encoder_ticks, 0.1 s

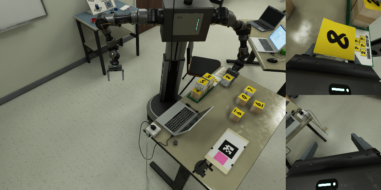R joints -55 88 -36 109 52 -9 -109, 273 -564 200, 77 4 -64, 5 -100 0, 110. L joints -43 55 -12 75 -19 36 -170, 153 489 39, 49 -56 -67, -75 -66 0, 78. Torso joints 921. Base. Camera 1428 -369 1259, -67 2 -74, 3 100 0
1419,3050,1634,3289,2645,1944,811,110,1558,2674,1909,2905,1830,2454,114,78,921,0,0,2048

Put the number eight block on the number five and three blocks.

1420,3048,1635,3287,2643,1945,811,110,1503,2712,1913,2966,1897,2444,168,72,922,0,0,2048
